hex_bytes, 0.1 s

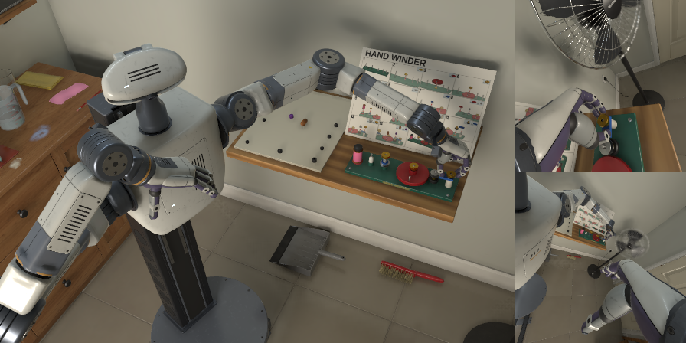R -219 728 678, -1 100 0, 83 0 56, 96, tips 15 -12 123, 21 106 124, 4 106 125, -13 107 122, -28 104 102. L 482 1119 1085, 0 100 0, -100 0 3, 31, tips 15 -23 124, 24 -70 125, 6 -70 125, -10 -40 66, -21 -39 60. Base. Camera 1186, -6 70 71, 100 9 0

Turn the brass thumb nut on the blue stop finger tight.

8008008008008008000008008008008008008008008008008008008008008008008058078007EC80A585AC5800800800800800800800800800800800800800800800800800800
